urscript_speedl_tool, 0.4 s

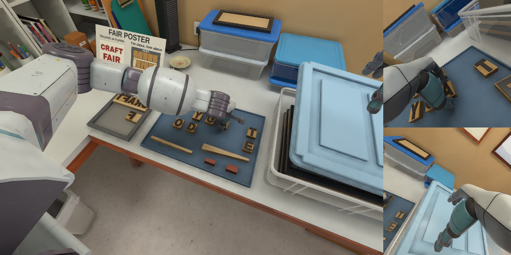R 421 266 321, 0 100 0, 50 0 87, 119, tips 21 -14 152, 30 130 154, 6 130 155. L 154 649 520, 1 100 2, -43 2 -90, 30, tips 21 -22 153, 22 -91 155, 9 -54 92. Camera 1465, 0 80 60, 100 0 0

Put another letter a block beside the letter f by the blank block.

speedl(in_tool([0.000, 0.000, 0.000, 0.00, 0.00, 0.00]), a=5) # right
rq_move(0) # right
set_thumb([0.000, 0.000, 0.000]) # right
set_index([0.000, 0.000, 0.000]) # right
set_middle([0.000, 0.000, 0.000]) # right
speedl(in_tool([-0.004, 0.001, -0.057, 0.00, 0.00, 0.00]), a=5) # left
rq_move(228) # left
set_thumb([0.001, -0.022, -0.004]) # left
set_index([0.003, 0.022, -0.004]) # left
set_middle([0.000, 0.002, -0.015]) # left
